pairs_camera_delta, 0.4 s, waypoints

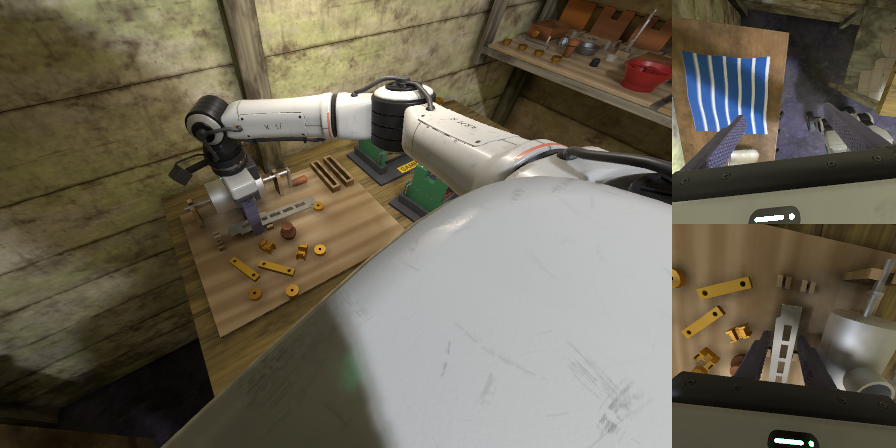R -194 -5 651, 3 63 78, -55 -64 54, 45. L -561 217 123, 0 64 77, 69 -55 46, 128. Base. Head -46 50. Camera 528, 0 -64 -77

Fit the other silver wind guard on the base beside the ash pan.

R: position x=+0 y=-1 z=-2 rotation rx=+0.0 ry=+0.0 rz=+0.1 grip=-22 | base forward=+0 left=+0 turn_left=+0.0
